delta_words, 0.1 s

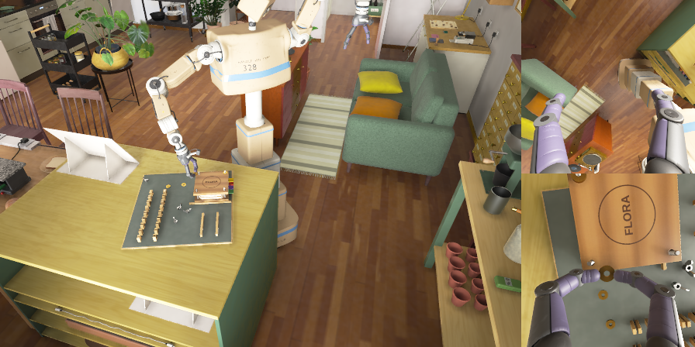R -353 1148 1420, 30 95 -4, -11 0 -99, 18, tips 0 -19 130, 0 15 131. L 477 626 1810, 0 100 0, -89 0 -46, 126, tips 0 75 146, 0 -74 147. Base. Camera 1241, -1 63 78, 100 1 0

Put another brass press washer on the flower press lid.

R right 45 up 21 near 29 cw 11 tipright 1 close 15t500502499i500497498 L right 0 B500500500
